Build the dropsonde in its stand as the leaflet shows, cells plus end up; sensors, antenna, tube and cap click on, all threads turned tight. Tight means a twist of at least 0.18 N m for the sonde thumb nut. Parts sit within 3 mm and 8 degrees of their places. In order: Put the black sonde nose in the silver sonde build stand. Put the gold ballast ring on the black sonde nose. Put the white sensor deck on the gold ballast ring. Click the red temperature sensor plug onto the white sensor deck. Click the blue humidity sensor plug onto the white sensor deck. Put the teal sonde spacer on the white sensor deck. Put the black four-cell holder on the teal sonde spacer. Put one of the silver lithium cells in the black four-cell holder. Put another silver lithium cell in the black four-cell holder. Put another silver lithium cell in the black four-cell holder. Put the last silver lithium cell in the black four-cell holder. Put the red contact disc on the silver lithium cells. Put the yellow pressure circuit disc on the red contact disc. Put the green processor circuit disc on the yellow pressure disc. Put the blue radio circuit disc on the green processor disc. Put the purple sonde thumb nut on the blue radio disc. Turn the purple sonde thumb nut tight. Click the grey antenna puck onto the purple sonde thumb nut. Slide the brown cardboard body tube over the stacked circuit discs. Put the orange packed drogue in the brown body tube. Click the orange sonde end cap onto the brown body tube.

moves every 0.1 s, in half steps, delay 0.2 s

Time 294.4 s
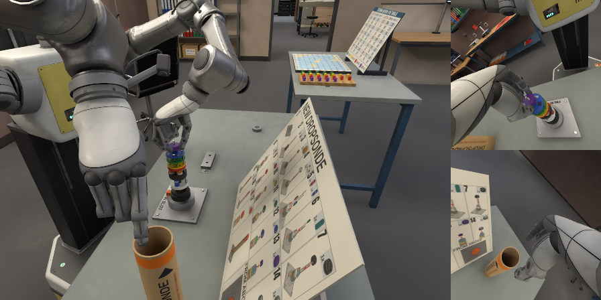C532 R472564316500600500533500406048t511507634i516595635m507547580r489543571e376499343 L466590404500600500598500518017t516467633i527429636m506437634r489454561e477516485

Lt500502500i500497500m501497500
Lt499507500i500494499m501490500r500502503
Lt499507500i499493499m501487501r500502506
Li499497500m500489502r500502507
Li499501500m500497501r500501506
Lt500500501i499503501
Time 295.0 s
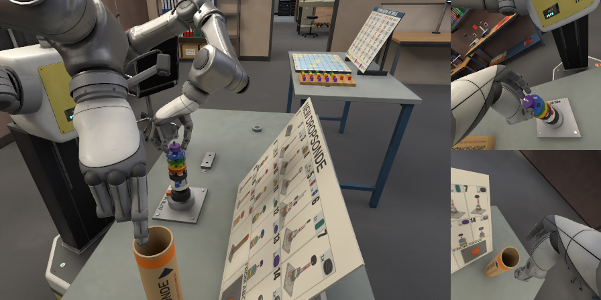C532 R472564316500600500533500406048t511507634i516595635m507547580r489543571e376499343 L466590404500600500598500518033t515473634i527422635m507426634r489456566e478516485

Li499503500r500500502
hold
Lr500500501
L498498502500494500500t500501500i500499500
L498498502500462500500
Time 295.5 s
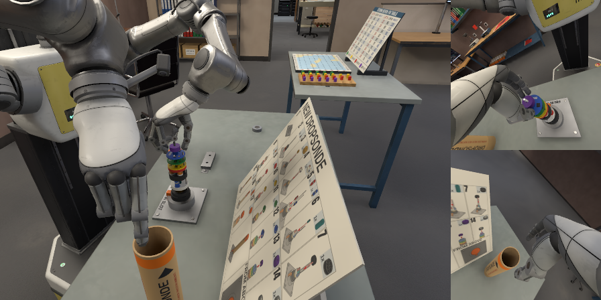C532 R472564316500600500533500406048t511507634i516595635m507547580r489543571e376499343 L466590404500600500598500518033t515474634i525425635m507424635r489456571e478516485

L499498504500426500500t500499500i500501500
L499498506498410498500t500499500i500501500
L499496506498414498500
L499496504498444500500
hold
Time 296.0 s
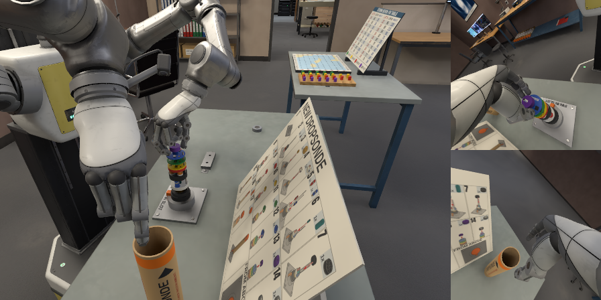C532 R472564316500600500533500406048t511507634i516595635m507547580r489543571e376499343 L466590404500600501576499566032t515474634i525425635m507424635r489456571e478510496

hold
hold
Lt500498500i500501500m500501501
L499494504498500498500t501494500i500505500m500504500
Lm500505500
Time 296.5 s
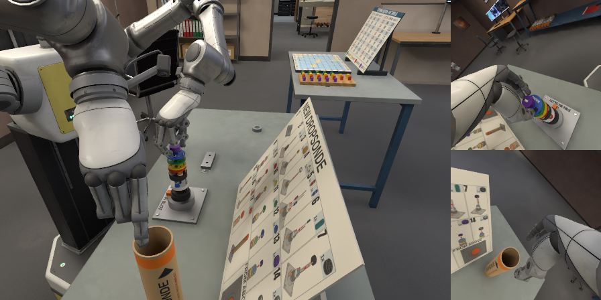C532 R472564316500600501533500406048t511507634i516595635m507547580r489543571e376499343 L466590404500600500564500577032t515474634i525425635m507424635r489456571e478506500

Lt501495500i500505500m500505500
Lt500500499i500505500m500505500
Li500501500m500505500
Li500499500m500505500
L498500502500504500500t501492499i500504499m499502499
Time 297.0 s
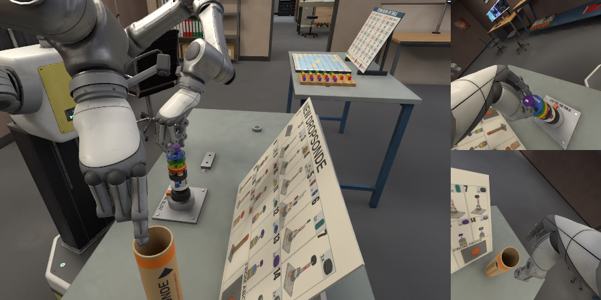C532 R472564316500600500533500406048t511507634i516595635m507547580r489543571e376499343 L466589404501600500564500577022t515470634i526431636m507431635r489456571e478506501

L501500504500522500500t502478494i499511497m499508496r500500497
L501498504500544500500t502477493i498512496m499509495
L498498502500554500500t502476492i498513496m500510495r500500497e505532458
L498498500500556500500t502475491i498515495m500511495r500500497
L498498502500556500500t502472489i498517494m500511495r500500497
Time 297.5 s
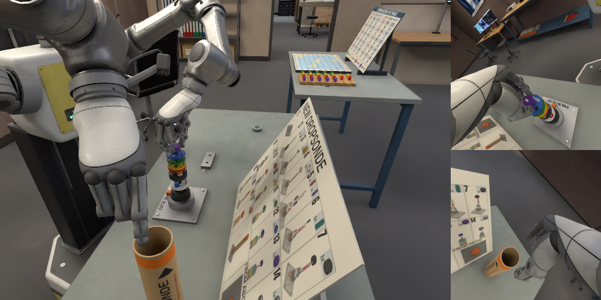C532 R472564316500600500533500406048t511507634i516595635m507547580r489543571e376499343 L467590404500600499579500561018t516467634i525431636m506434634r489456568e479509498

L498498502502556500500t503469487i497520492m499512494r500500497
L498498502502556500500t503466485i496522491m500514493r500499497
L497498503502552500500t503467486r500499497
L497498505500532500500t503467486i495525491m500511496r500499497
L499498504500512500500t503467485m499509496
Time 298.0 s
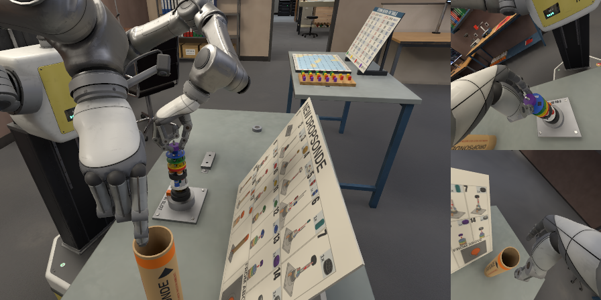C532 R472564316500600500533500406048t511507634i516595635m507547580r489543571e376499343 L466590404500600500599500514014t516464633i527430636m507438633r489456564e478516486

L499498504t503467485i495526490m499508496r500499498
Lt503468486
L498498502500500498500t503468486r500498499
Lt502475490i497521493m500506497r500499500
Lt500491497i499507498m500502499r500501500
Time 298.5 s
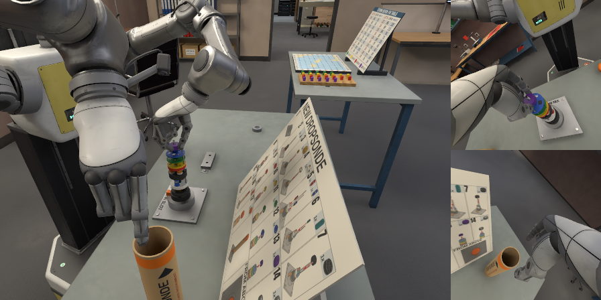C532 R472564316500600500533500406048t511507634i516595635m507547580r489543571e376499343 L466589404500600500600500504013t516464633i526430636m506440633r489454560e477518482

Lt500501500i500499500m500499500
hold
Li500499500m500499500
Lt500500499m500499500
Lt500502500i499498500m500497500
Lt499507500i499495499m500489500r500501503
Lt499508501i499494499m501485501r500501506
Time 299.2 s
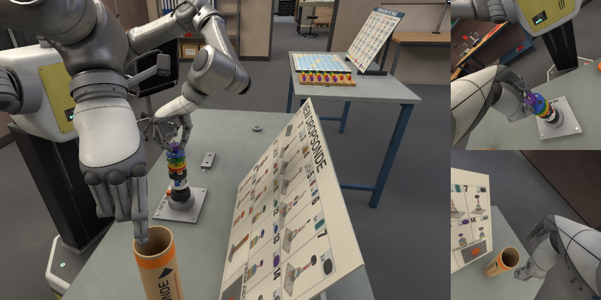C532 R472564316500600500533500406048t511507634i516595635m507547580r489543571e376499343 L466589404500600500600500504017t516466633i526427636m506438633r489455560e477518482

Lt499505501i500498500m501486502r500501508
Li500502500m501495502r500501506
Lm500501501r500500505
Lr500500503
hold
